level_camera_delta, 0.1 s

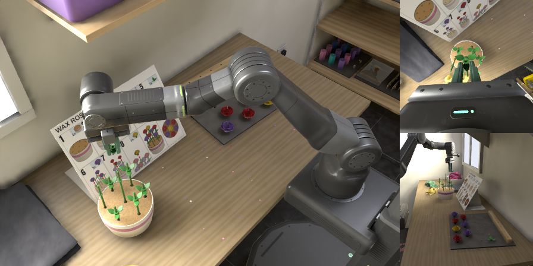R -245 878 699, 0 100 1, 96 -1 27, 15. Base. Camera 1988, 0 76 65, 100 0 0

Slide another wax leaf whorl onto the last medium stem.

R470501459499497501498 B500500500
